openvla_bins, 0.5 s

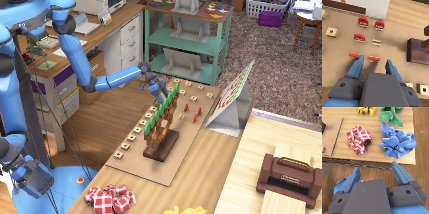R -456 302 1330, 60 70 39, -14 58 -80, 94. L 30 -36 1936, 53 80 28, -40 53 -75, 65. Base. Camera 1204, 3 -81 -59

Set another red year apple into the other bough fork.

128 128 128 128 128 128 255 146 114 183 128 128 128 175 128 128 128
